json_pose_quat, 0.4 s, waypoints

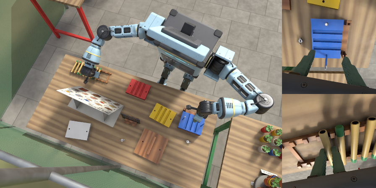R 413 -554 35, -34 -7 -94, 21 -98 0, 14. L 360 297 224, 1 -1 -100, -100 0 -1, 62. Base. Camera 792 177 1540, -27 -20 -94, -53 85 -3
{"right": {"position": [0.413, -0.554, 0.035], "rotation": [0.019, 0.979, 0.102, -0.173], "gripper": 0.014}, "left": {"position": [0.360, 0.297, 0.224], "rotation": [0.001, -0.708, 0.706, -0.006], "gripper": 0.062}, "base": [0.000, 0.000, 0.000]}

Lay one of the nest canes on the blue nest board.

{"right": {"position": [0.416, -0.510, 0.074], "rotation": [0.038, 0.965, 0.195, -0.173], "gripper": 0.000}, "left": {"position": [0.362, 0.304, 0.231]}}
